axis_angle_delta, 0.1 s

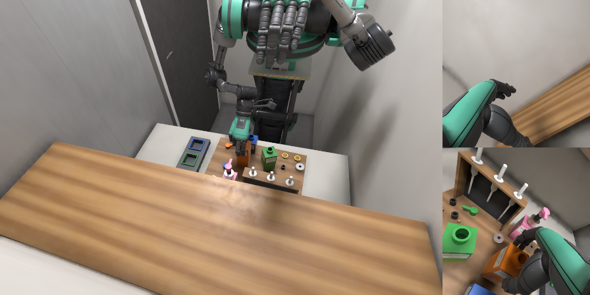R 417 -81 124, 0 0 -100, 100 -3 -1, 63, tips 15 8 124, 24 86 125, 6 86 125, -10 40 66, -22 39 59. L 582 2 624, 50 0 -87, -87 0 -50, 96, tips 15 12 123, 21 -106 124, 4 -106 125, -13 -107 122, -28 -104 102. Base. Camera 980 46 855, -57 -23 -78, -28 96 -8

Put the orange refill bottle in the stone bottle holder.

right position: 0.0 0.0 0.0; gripper: 5.4; thumb: 0.0 0.5 0.0; index: 0.0 -0.5 0.0; middle: 0.0 -0.5 0.0; ring: 0.0 0.0 0.0; little: 0.1 0.0 0.0
left position: 0.0 0.0 0.0; thumb: 0.0 0.0 0.0
